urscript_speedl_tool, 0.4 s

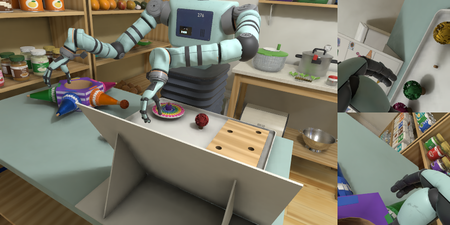R -443 356 917, 0 100 0, -81 0 -59, 65, tips 12 0 105, 18 78 106, 3 78 106. L -30 367 689, 26 95 -19, 56 1 83, 60, tips 13 -3 104, 18 -75 105, 4 -75 105. Base. Camera 470, 3 45 89, 100 -6 0

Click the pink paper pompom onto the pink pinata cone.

speedl(in_tool([0.037, -0.004, 0.005, 0.00, 0.01, -0.50]), a=5) # right
rq_move(49) # right
set_thumb([0.000, 0.000, 0.000]) # right
set_index([0.000, 0.000, 0.000]) # right
set_middle([0.000, 0.000, 0.000]) # right
speedl(in_tool([-0.104, -0.054, 0.025, 0.07, -0.67, 0.17]), a=5) # left
rq_move(66) # left
set_thumb([0.000, 0.000, 0.000]) # left
set_index([0.000, 0.000, 0.000]) # left
set_middle([0.000, 0.000, 0.000]) # left
set_base([0.000, 0.000, 0.000])
